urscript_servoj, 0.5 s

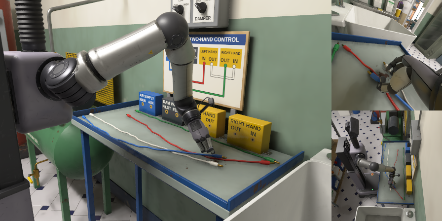R joints 133 39 10 110 89 78 19, 412 -383 29, 31 -37 -88, -76 -64 0, 13, tips 14 22 90, 14 57 92, 5 36 62, -8 34 56. Torso joints 699. Base. Camera -270 -772 386, 73 63 -27, 66 -75 1
servoj([2.3145, 0.6854, 0.1818, 1.9181, 1.5526, 1.3639, 0.3393])
rq_move(215)
set_thumb([0.014, 0.022, 0.090])
set_index([0.014, 0.057, 0.092])
set_middle([0.005, 0.036, 0.062])
set_ring([-0.008, 0.034, 0.056])
set_torso([0.699])
set_base([0.000, 0.000, 0.0000])

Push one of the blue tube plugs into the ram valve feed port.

servoj([2.2871, 0.7145, 0.2292, 1.8161, 1.6634, 1.3767, 0.1445])
rq_move(236)
set_thumb([0.014, 0.025, 0.089])
set_index([0.015, 0.052, 0.091])
set_middle([0.005, 0.037, 0.062])
set_ring([-0.008, 0.034, 0.054])
